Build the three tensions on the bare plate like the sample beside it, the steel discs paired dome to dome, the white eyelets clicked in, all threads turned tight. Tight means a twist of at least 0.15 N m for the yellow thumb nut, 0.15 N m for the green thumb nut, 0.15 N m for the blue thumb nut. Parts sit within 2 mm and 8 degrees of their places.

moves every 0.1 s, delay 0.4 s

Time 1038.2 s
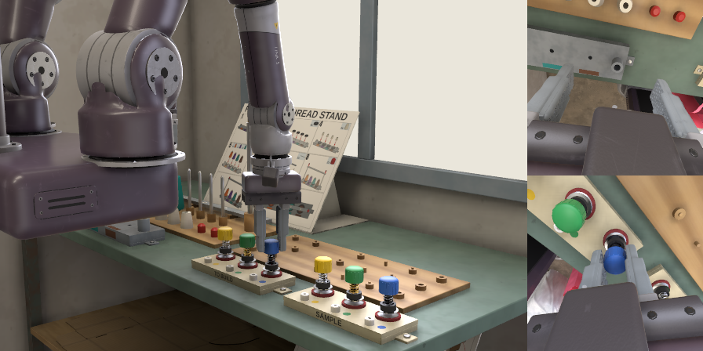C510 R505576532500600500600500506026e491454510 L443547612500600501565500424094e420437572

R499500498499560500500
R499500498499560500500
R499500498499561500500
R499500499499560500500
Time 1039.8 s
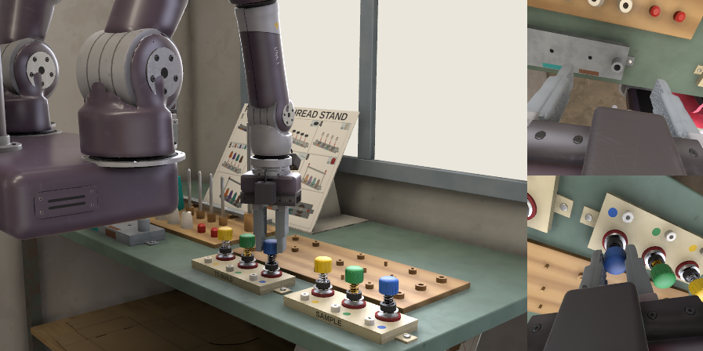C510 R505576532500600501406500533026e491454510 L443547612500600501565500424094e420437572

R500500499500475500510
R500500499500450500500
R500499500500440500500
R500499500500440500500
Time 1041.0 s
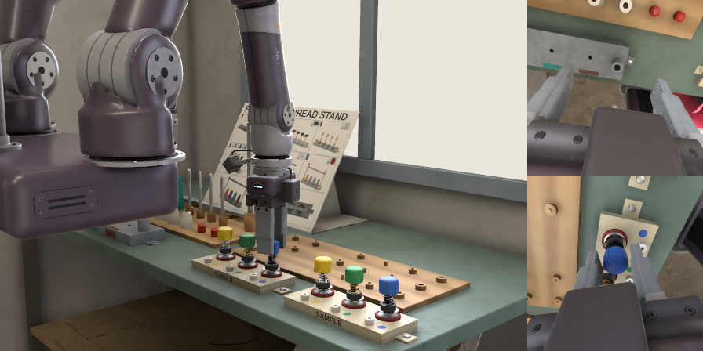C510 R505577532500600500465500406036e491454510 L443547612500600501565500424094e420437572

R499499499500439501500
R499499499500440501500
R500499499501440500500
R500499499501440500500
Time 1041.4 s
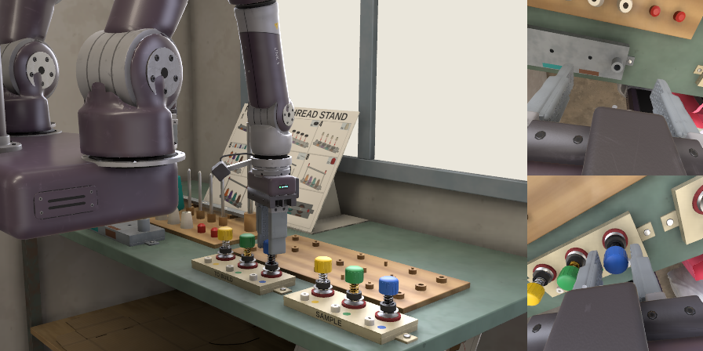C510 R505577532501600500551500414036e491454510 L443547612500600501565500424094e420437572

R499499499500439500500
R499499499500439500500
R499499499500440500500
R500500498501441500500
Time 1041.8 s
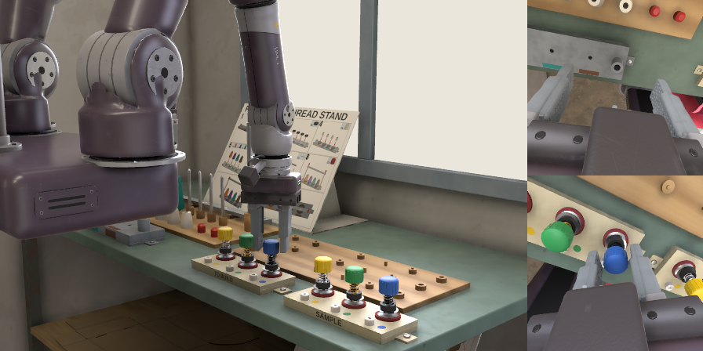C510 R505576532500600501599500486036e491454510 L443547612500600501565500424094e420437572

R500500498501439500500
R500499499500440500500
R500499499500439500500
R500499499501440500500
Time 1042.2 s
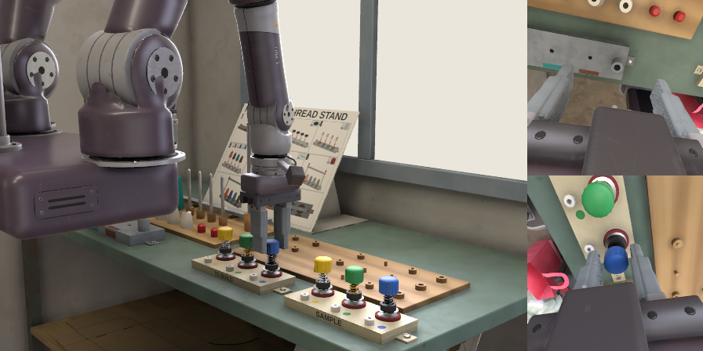C510 R505576532500600500572500569036e491454510 L443547612500600501565500424094e420437572

R500499499501440500500
R500499499500444500464
R499499499500465500500
R499499499500492500500
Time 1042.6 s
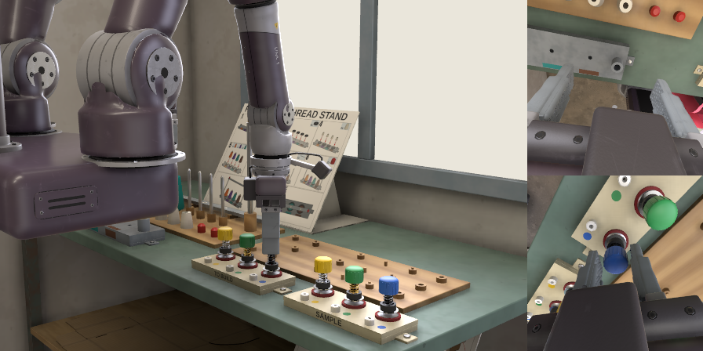C510 R505576532500600500490500599036e491454510 L443547612500600501565500424094e420437572

R499499499500523500500
R499499499500548500500
R499499499500559500500
R499499499500561500500
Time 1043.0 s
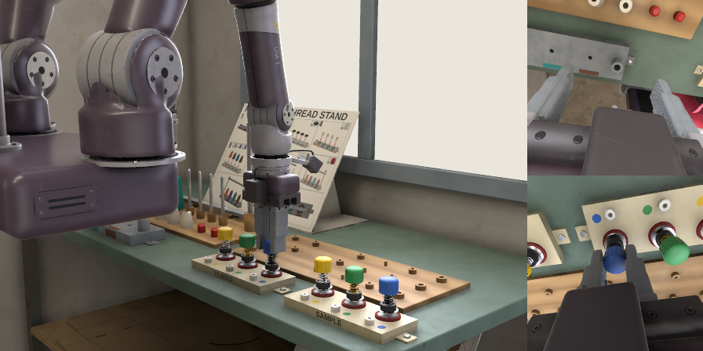C510 R505576532500600500434500575026e491454510 L443547612500600501565500424094e420437572

R499499499500560500500
R499499499500560500500
R500499499499560500500
R500499499499560500500
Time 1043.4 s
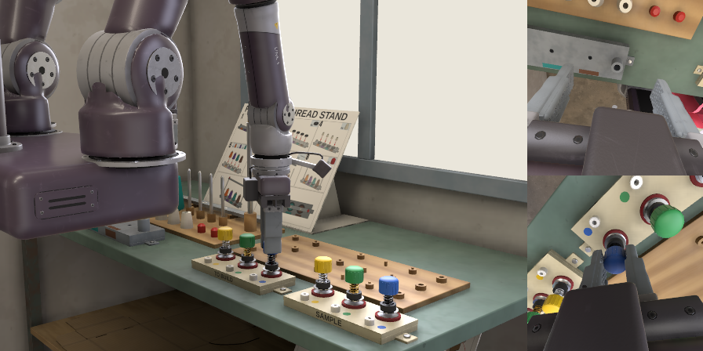C510 R505576532500600500495500600025e491454510 L443547612500600501565500424094e420437572

R500499499499560500500
R500499499499560500500
R500499499499560500500
R500499499500561500500
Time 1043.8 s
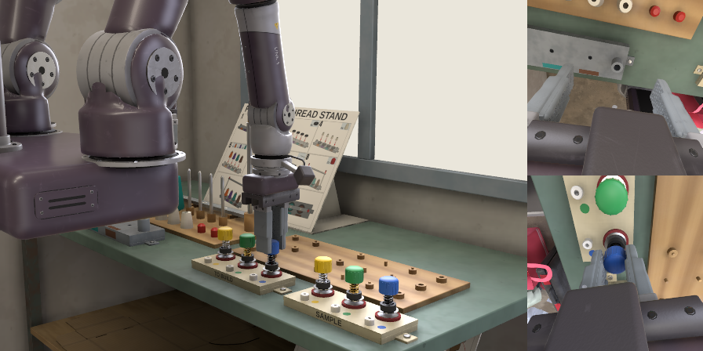C510 R505576532500600501575500566025e491454510 L443547612500600501565500424094e420437572

R500499499500561500500
R500499499500560500500
R500499499500560500500
R500499499499560500500
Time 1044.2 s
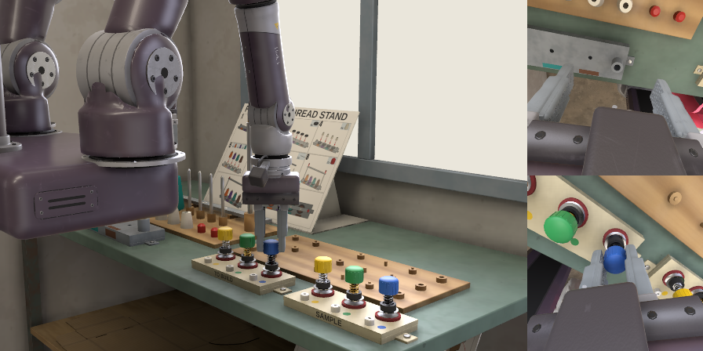C510 R505576532500600500598500483025e491454510 L443547612500600501565500424094e420437572

R500499499499561500500
R500499499499561499500
R500499499499560499500
R499500499500560500500
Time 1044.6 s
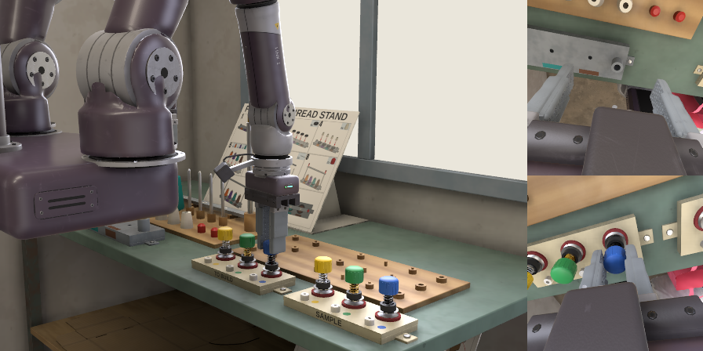C510 R505576532500600501548501412025e491454510 L443547612500600501565500424094e420437572

R499500499500560500500
R499500499500560500500
R499500499499560500500
R499500499499560500500
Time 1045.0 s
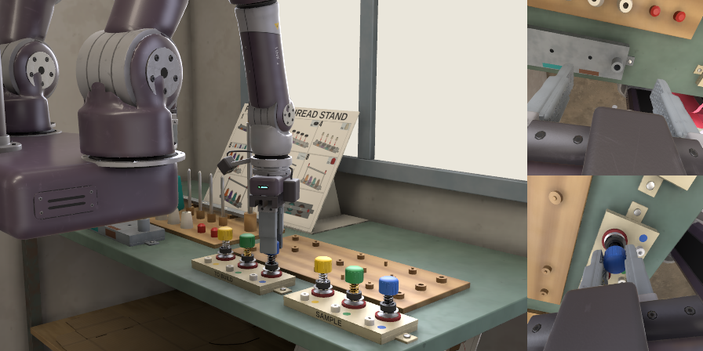C510 R505577532500600500461500408025e491454511 L443547612500600501565500424094e420437572

R499500499500560500500
R499500499500556500500
R499500499500535500500
R500500499500513500500
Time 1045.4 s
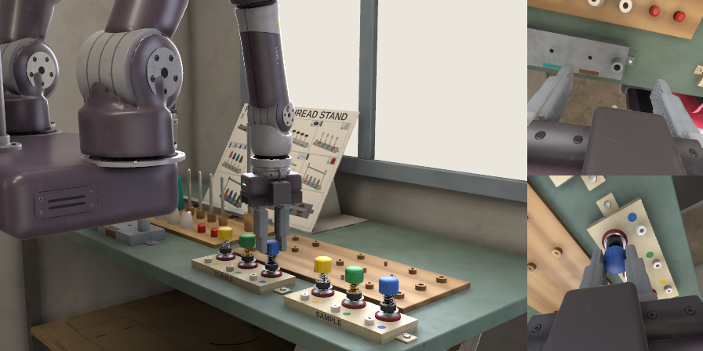C510 R505577532500600500407500462025e491454511 L443547612500600501565500424094e420437572

hold
hold
R500499499500475500510
R500499499500450500500
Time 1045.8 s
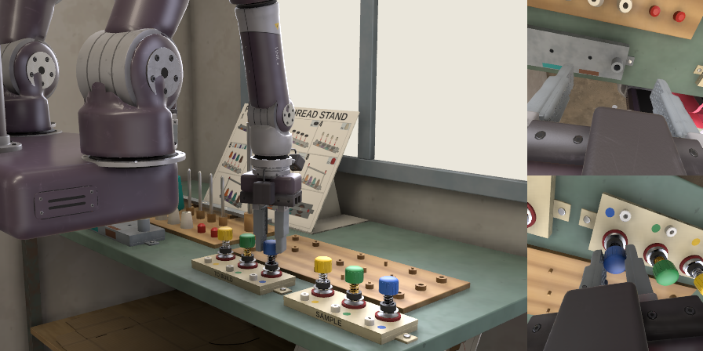C510 R505577532500600500407500536025e491454511 L443547612500600501565500424094e420437572

R500499499500440500500
R500499499500440500500
R500499499500440501500
R500499499500439501500
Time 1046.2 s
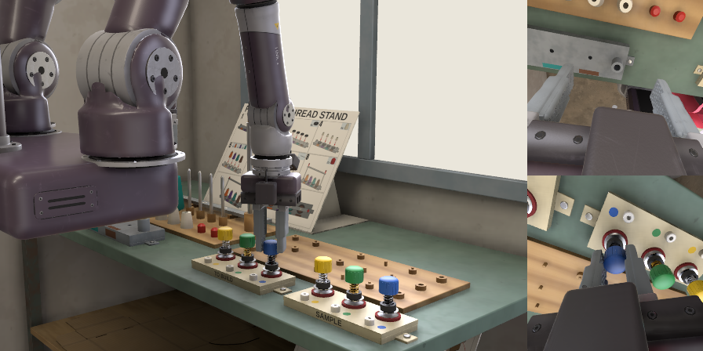C510 R505577532500600500401500513025e491454511 L443547612500600501565500424094e420437572

R500500499501439500500
R499500499501440500500
R499499499500440500500
R500499500500440500500
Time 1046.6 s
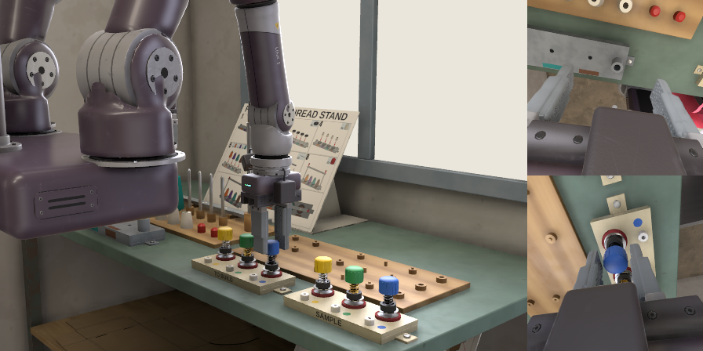C510 R505576532500600500428500431035e491454511 L443547612500600501565500424094e420437572

R500499500500439501500
R500499499500440501500
R499499499501440500500
R499499499501439500500
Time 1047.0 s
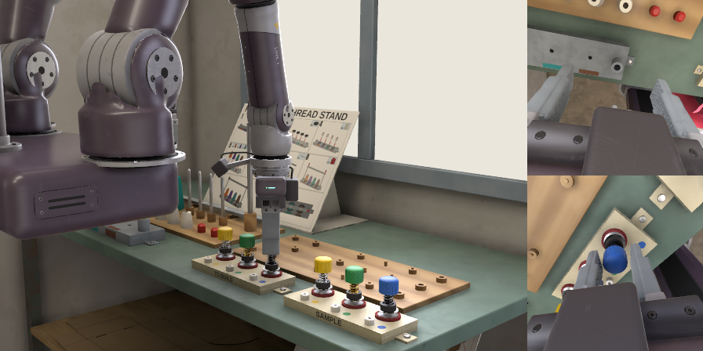C510 R505577532501600500509500400035e491454511 L443547612500600501565500424094e420437572

R499499499500439500500
R500499499500440500500
R500499499500440500500
R500499499500440500500
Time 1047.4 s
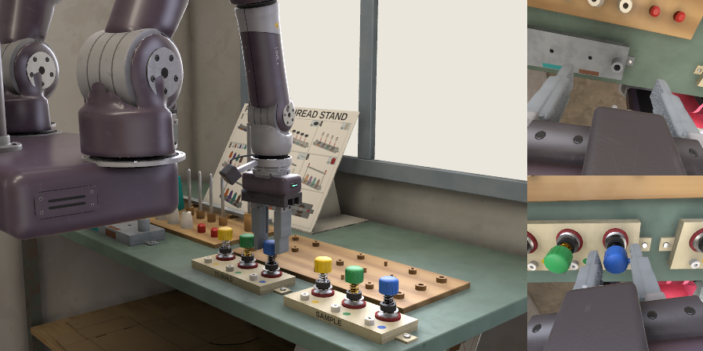C510 R505576532500600501584500445035e491454510 L443547612500600501565500424094e420437572

R499500499501440500500
R499500499501440500500
R500499498500440500500
R500499498500440500500
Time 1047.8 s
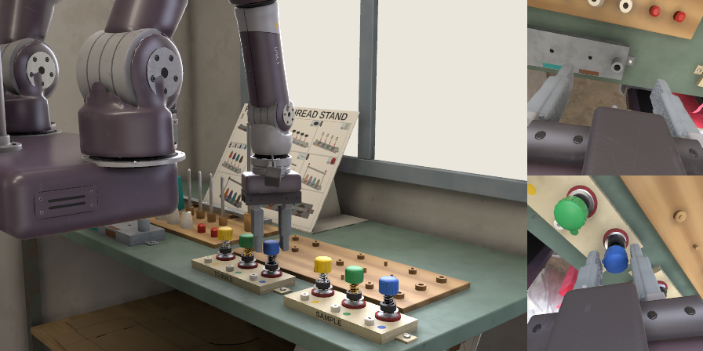C510 R505576532500600500595500532035e491454510 L443547612500600501565500424094e420437572

R500499499500440500500
R500499499501440500500
R499499499501440500500
R499499498500444500464
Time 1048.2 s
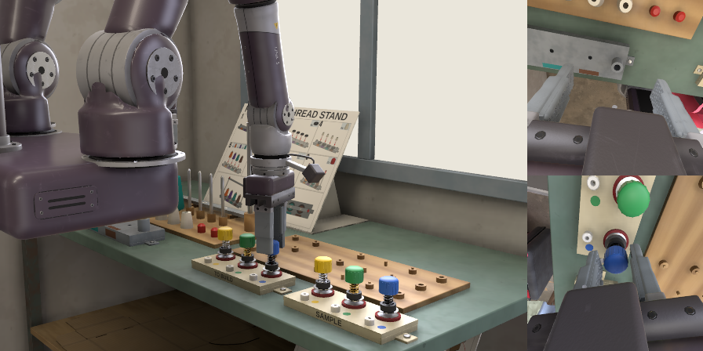C510 R505576532500600500534500594035e491454510 L443547612500600501565500424094e420437572

R500499498500465500500
R500500499500492500500
R500500499500524500500
R500500499500548500500
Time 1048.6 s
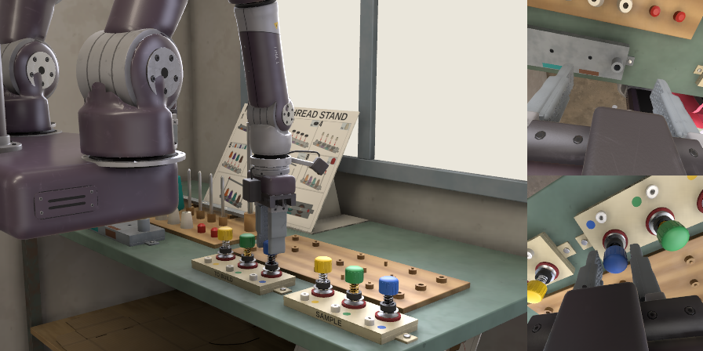C510 R505576532500600500449500586035e491454510 L443547612500600501565500424094e420437572

R500500499500559500500
R500500499500560500500
R500500499500560500500
R500500499500560500500
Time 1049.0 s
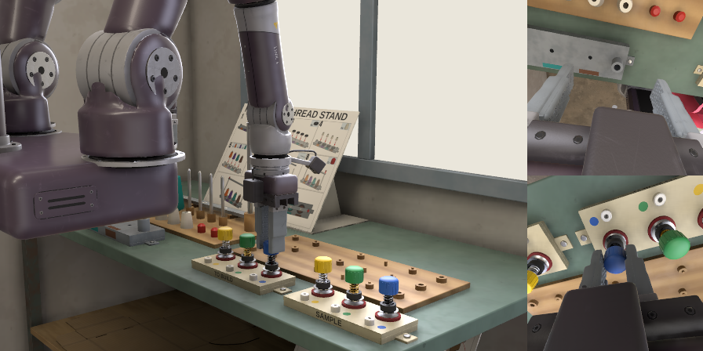C510 R505576532500600500452500588026e491454510 L443547612500600501565500424094e420437572

R500500499499560500500
R500500499499560500500
R500500498499560500500
R500500498499561500500
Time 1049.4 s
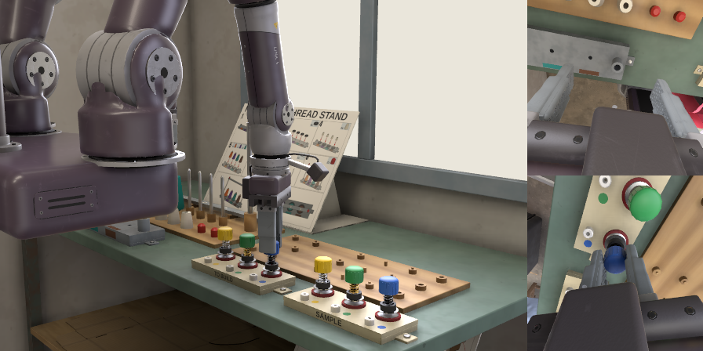C510 R505576532500600500539500592026e491454510 L443547612500600501565500424094e420437572

R500500498499561500500
R500500498500560500500
R499500498500560500500
R499500498500560500500
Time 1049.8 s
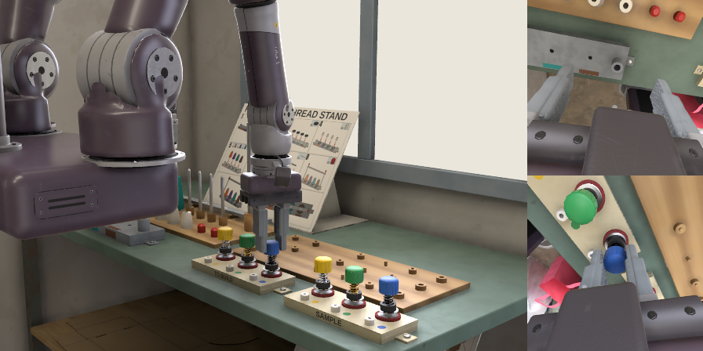C510 R505576532500600501592500538026e491454510 L443547612500600501565500424094e420437572

R499500498499561500500
R499500498499560500500
R499500498499560500500
R499500498500560500500
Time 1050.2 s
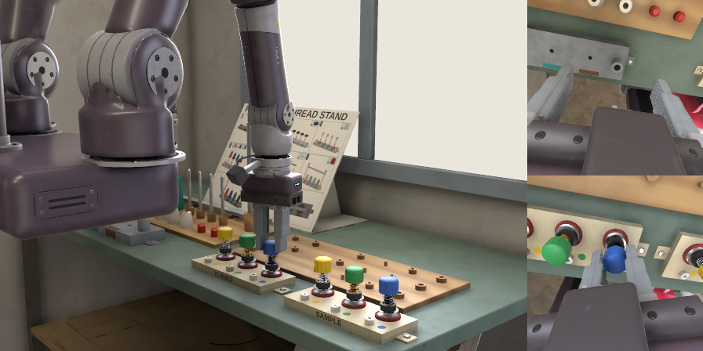C510 R505576532500600501581500442026e491454510 L443547612500600501565500424094e420437572

R499500498499560500500
R499500499499560500500
R499500499499561500500
R499500499500560500500
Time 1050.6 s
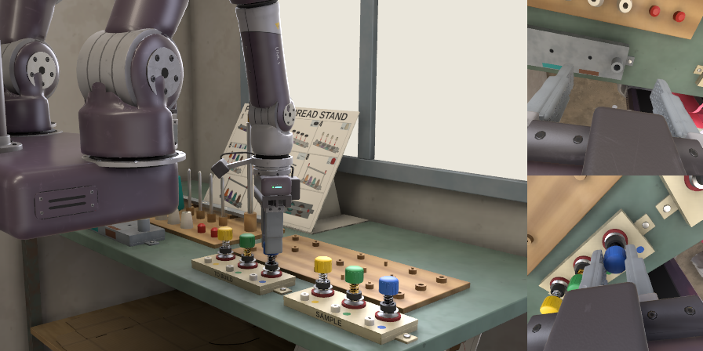C510 R506576532500600501505501400026e491454510 L443547612500600501565500424094e420437572

R499500499500560500500
R499500499499561500500
R499500499499561500500
R499500500500556500500
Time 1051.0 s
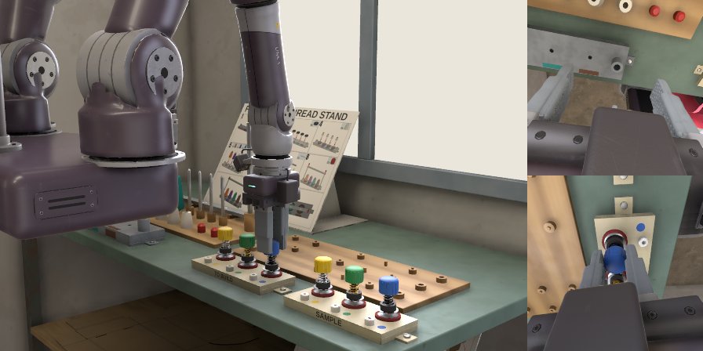C510 R505576532500600500425500433026e491454510 L443547612500600501565500424094e420437572

R499500500500535500500
R500500500500513500500
hold
hold
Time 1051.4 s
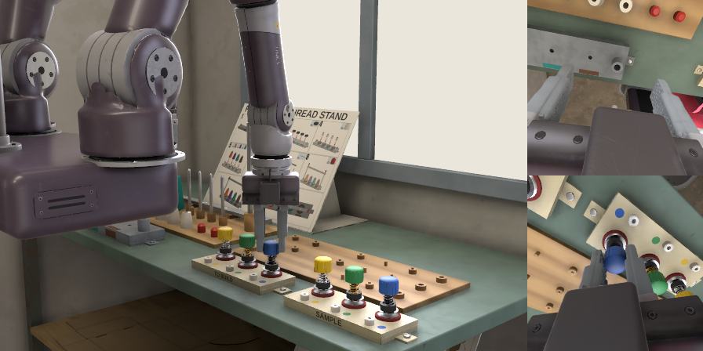C510 R505576532500600500401500516026e491454511 L443547612500600501565500424094e420437572

R500500500500475500510
R500500500500450500500
R500500499501441500500
R500499499501441500500
